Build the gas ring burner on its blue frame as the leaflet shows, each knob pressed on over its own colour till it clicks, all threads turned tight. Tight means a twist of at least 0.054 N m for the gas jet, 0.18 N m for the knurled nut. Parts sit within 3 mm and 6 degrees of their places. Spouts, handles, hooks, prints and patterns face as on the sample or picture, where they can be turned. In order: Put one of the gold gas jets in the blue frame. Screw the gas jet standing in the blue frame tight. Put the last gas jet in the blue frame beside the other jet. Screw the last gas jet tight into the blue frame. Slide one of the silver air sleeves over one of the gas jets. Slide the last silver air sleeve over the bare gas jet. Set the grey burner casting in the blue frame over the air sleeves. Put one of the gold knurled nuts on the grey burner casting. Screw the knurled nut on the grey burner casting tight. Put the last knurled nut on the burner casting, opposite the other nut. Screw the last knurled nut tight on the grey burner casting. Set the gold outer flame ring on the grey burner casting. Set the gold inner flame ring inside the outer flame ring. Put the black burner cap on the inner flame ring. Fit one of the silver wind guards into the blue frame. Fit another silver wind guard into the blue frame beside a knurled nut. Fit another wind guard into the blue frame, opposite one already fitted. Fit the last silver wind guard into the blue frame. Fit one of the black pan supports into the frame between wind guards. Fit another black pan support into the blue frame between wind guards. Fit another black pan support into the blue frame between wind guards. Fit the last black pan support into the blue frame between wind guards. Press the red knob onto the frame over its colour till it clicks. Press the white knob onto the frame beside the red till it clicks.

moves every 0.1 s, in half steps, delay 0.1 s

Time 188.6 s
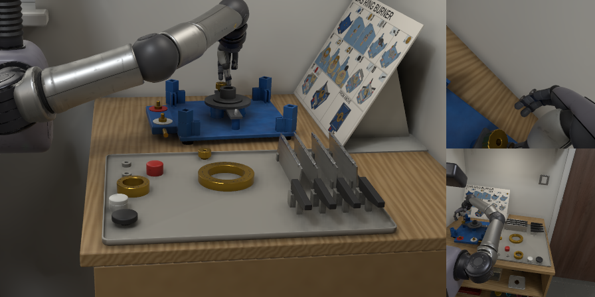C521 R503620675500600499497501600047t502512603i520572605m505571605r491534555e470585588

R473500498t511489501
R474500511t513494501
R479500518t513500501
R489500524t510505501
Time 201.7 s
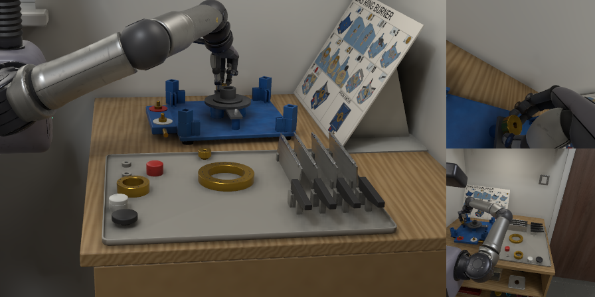C521 R502621668499600499555502584018t510523604i521553605m505554605r492534550e465572579

R497498499501632497500
R499498498501634497500
R501498497499634498500t507514496i498493498m500490497r500501498e441462607
R500498496499634498500
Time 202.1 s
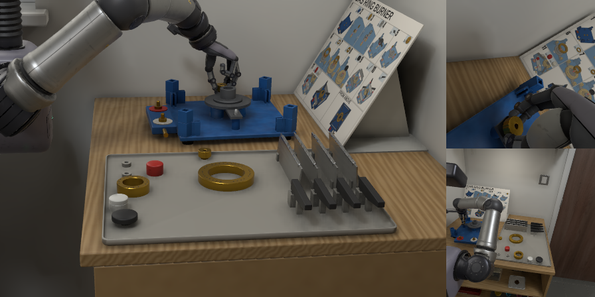C521 R502621668499600500595501532018t509524604i521553605m505555605r492534549e457561588

R498498496499624498500t510514496m499490496
R497498497499608498500e475522593
R496498500499572498500r499501500
hold
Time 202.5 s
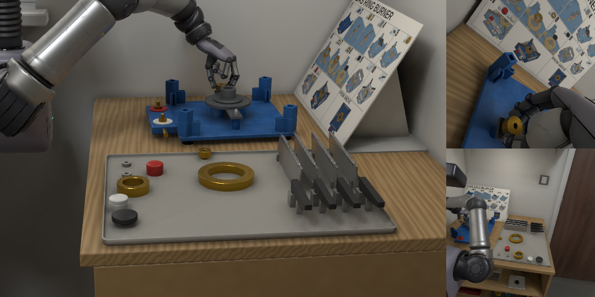C521 R502621668499600500592500461018t510523604i521553605m505554605r492535547e449562609

hold
Rt509515496i497491497m500493498
R498498501
hold
Rt505507499i499495499m500496499
R497498503500498500500t499500500i501500500m500500499
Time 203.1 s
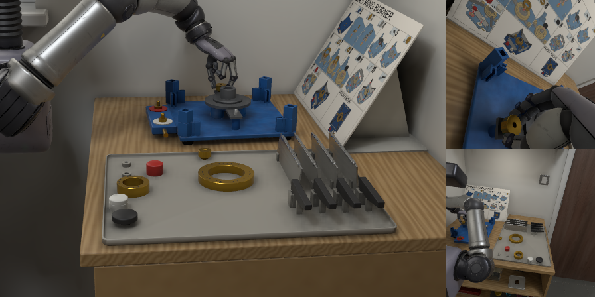C521 R502621668500600500590500456018t511523604i520554606m505553605r491536547e449562610

R497500503500478500500t500499500i501501500m500502500
R497500503500448500500t500498500i500503500m500503500
R498500501500414500500t501496500i500503500m500503500e519478422
R497500499501390502500t501494500i499507500m500506500r500499502
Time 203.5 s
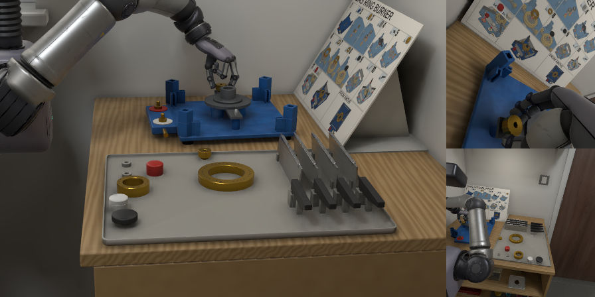C521 R502621668499600499598500479024t510521604i521558606m504557606r491536547e450560604

R497500497501374502500t502496500i499505499m501506499r500499504
R497498497501368502500i499503499m501504499r501499504e555526383
R499498498502366499500m500501500r501499505
R501500497502366499500t501500500r500499504
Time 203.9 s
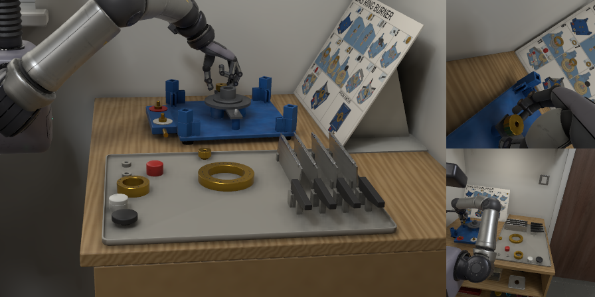C521 R501621668499600499586502551033t512517604i520562605m505562605r492534552e458563586

R504500498502366499500i500499500r500499503e566600431
R504500498501366497500r500500502
R504500498501370497500
R502500499502380499500e539596525
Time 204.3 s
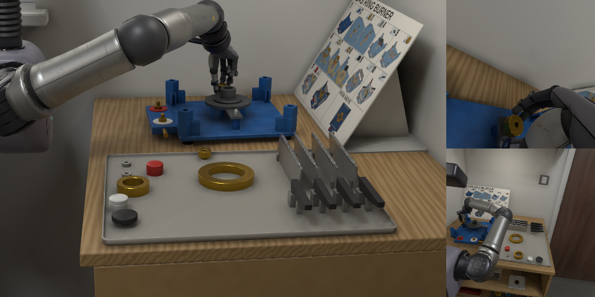C521 R502621668500600499527501596032t512517604i520562605m505562605r492534555e468579577

R498500501502406499500m501500500
R498500501502444499500
hold
hold
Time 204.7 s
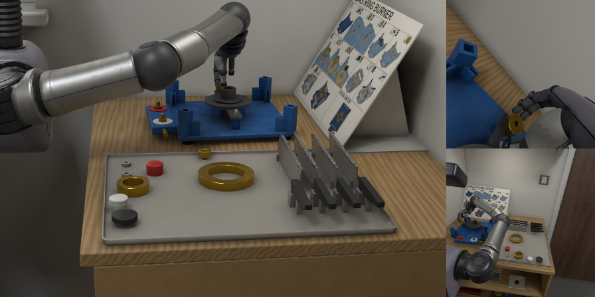C521 R502621668500600500486500599032t512517604i520561605m506562605r492534555e471588582

R496498502500498500500
hold
hold
R498498501500498500500t500503500i500497500m500496500
R498498501500496500500t500510500i500491500m500495500
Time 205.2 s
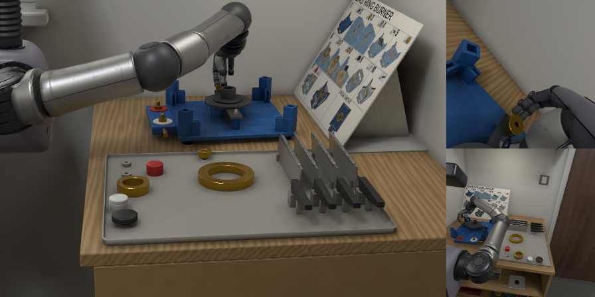C521 R502621668500600500485500599032t512517604i520561605m506562605r492534555e471588582

R498498501500494500500t500504500i500496500m500495500
R498500501499494498500t500503500m500495500
R498500501499494498500t500499500m500499500
Rt502519494i499490497m499492496r500500499
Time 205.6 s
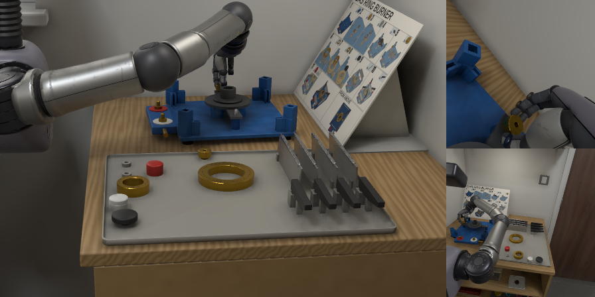C521 R502621668500600500482500598022t512522604i520557605m506557606r492534555e471588583

R498500501498494501500t504533485i498482494m499484492r500500497
R498498501500498500500t503530487i498484495m499485493
R498498501500520500500t504532484i497482494m499484493r500500498
R498498501500546500500t504534482i497482493m499483492r500500498
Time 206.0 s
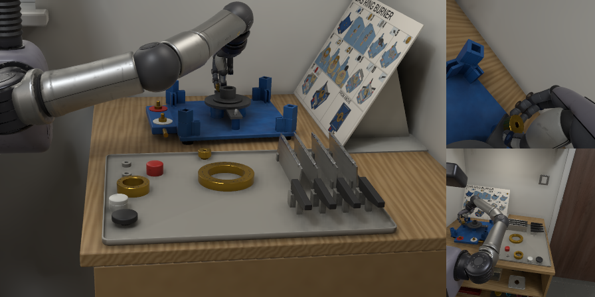C521 R502621668500600499480501598017t513525604i521555605m505556604r492534553e471589583

R498498501500572500500t505537479i497480492m500481491r500500498
R498498501500586500500t506539477i496479491m500480490r500500498e479442466
R496498502500594500500t506536480i495481492m498481491r500500498
R498498501500598500500t508534482i497483493m496482492r500500498
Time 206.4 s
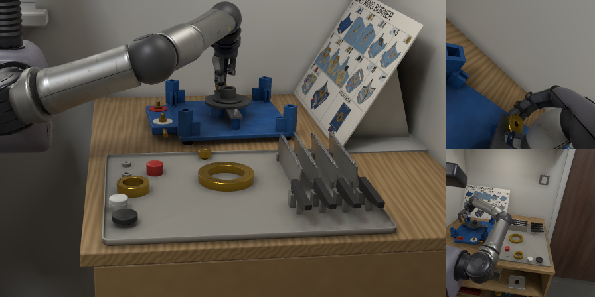C521 R501621668500600499520501598017t507525603i518554605m509557605r492534550e468579577

R504498498502600499500t513531486i500485495m497483493r500501498e457416516
R504496498502600499500t516527488i499488496m500484493r500501498
R502496499499600498500t518524490i498492497m499487495
R503496497499600498500t519521493i497494498m499489496r500501499e448436566
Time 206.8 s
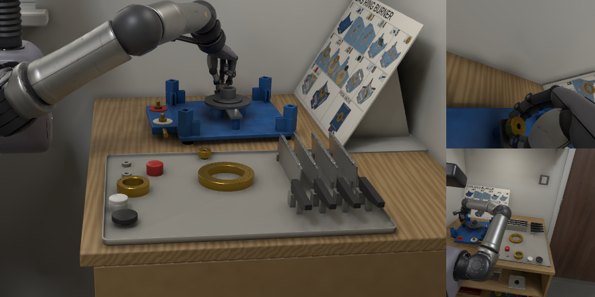C521 R501621668499600500564501577014t502527602i521551604m505557605r492535548e463569579

R503496497499594498500t520518494i497495498
R505498496499584498500t517517494i498496498
R509498490497558499500t504512495i499496498m499483493
Rt495510495i499495498m500486494
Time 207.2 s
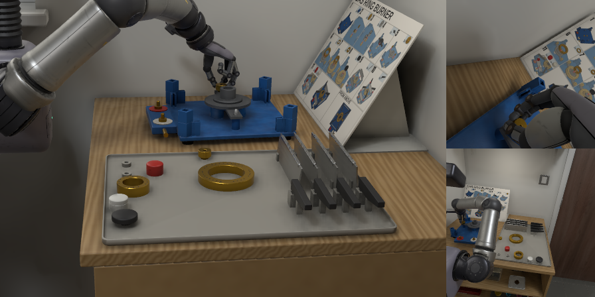C521 R501621670500600500595500530002t522538599i519548603m505557605r492536547e454559593

Rt494512494i499493497m500486494
Rt495513494
Rt495512495i499491498m498483494
Rt495508497i499492498m498485495
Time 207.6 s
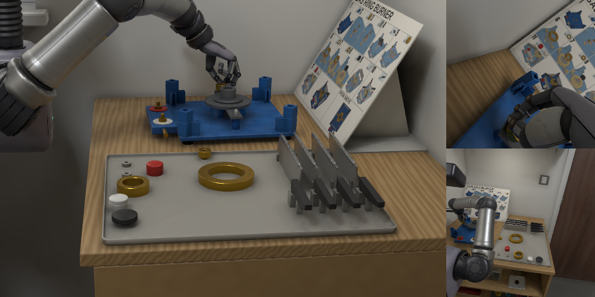C521 R501621670500600500597500523000t522543598i519547603m506556605r492536547e453559594

Rt495505498i498494498m499487495
R498498486500500500500t493493502i499502500m500495497r500499503
R496498486500498500500t491479505i501511501m500504499r500498506
R496498486498496501500t491474506i501513501m499507500r500498506
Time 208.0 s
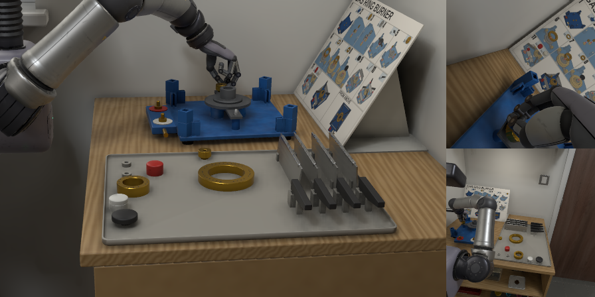C521 R502621670500600500597500523000t522542598i519550604m506555605r492535549e453559594

R495498487498494501500t488471506m499507500r500500505
R493502488498494501500t486467506r500500503
R492502486498476501500t484464505m500501500
R490504487498448501500t482461504e529520451
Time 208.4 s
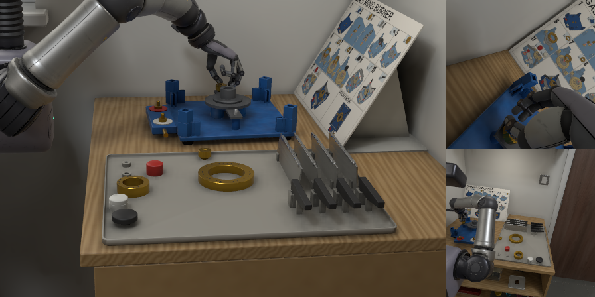C521 R502620670500600501597500525012t523537599i520561605m505562605r492534555e454559592

R489504485496414502500t480458502e547540426
R494504485498390501500t479466498e560566416
R503500497500380500500t500504500e563584428
R504500500502386499500t508517502
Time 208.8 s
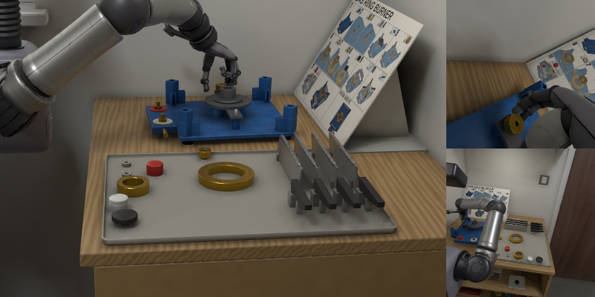C521 R501621667499600499574501567053t503496602i520562605m505562605r492534555e462568580

R503498501502410499500t509519502
R500498500502446499500
Rt502505500
hold
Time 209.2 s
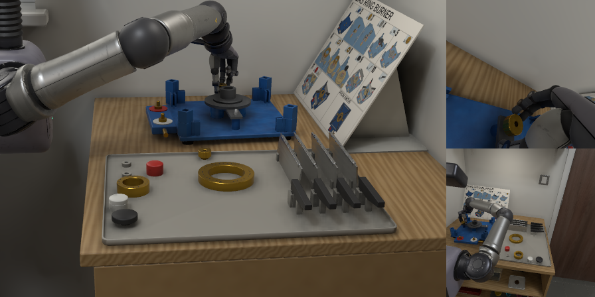C521 R502621668500600499536501593034t512515605i520562605m505562605r492534555e467576577

hold
hold
R499500498500498500500t500504500i500496500m500496500
R499500498499496498500t500505500m500490500
R497500499500494500500i500496500m500495500
